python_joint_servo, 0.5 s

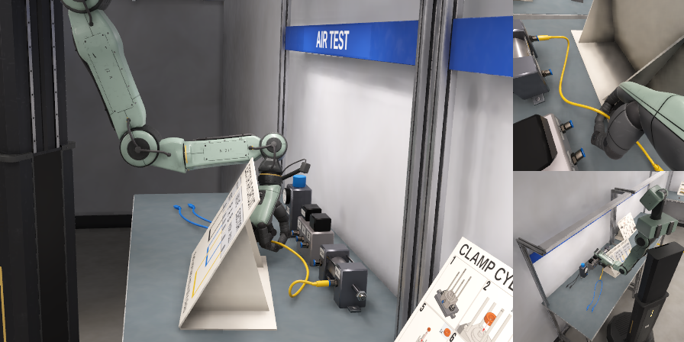R joints -23 14 84 -20 -101 138, 566 127 34, 33 24 -91, -35 -87 -35, 0, tips 22 47 129, 26 60 130, 8 54 76, -14 51 68. Torso joints 830. Base. Camera 1084 -1322 565, -37 91 -21, 92 38 3
arm.servo_j([-0.407, 0.236, 1.459, -0.341, -1.771, 2.407])
arm.gripper.move(0.000)
arm.move_thumb(0.022, 0.047, 0.129)
arm.move_index(0.026, 0.060, 0.130)
arm.move_middle(0.008, 0.054, 0.076)
arm.move_ring(-0.014, 0.051, 0.068)
torso.move(0.830)
base.move(0.000, 0.000, 0.000)

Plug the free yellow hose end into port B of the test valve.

arm.servo_j([-0.397, 0.220, 1.485, -0.338, -1.746, 2.418])
arm.move_thumb(0.024, 0.058, 0.123)
arm.move_index(0.028, 0.050, 0.124)
arm.move_middle(0.008, 0.053, 0.077)
arm.move_ring(-0.013, 0.051, 0.068)
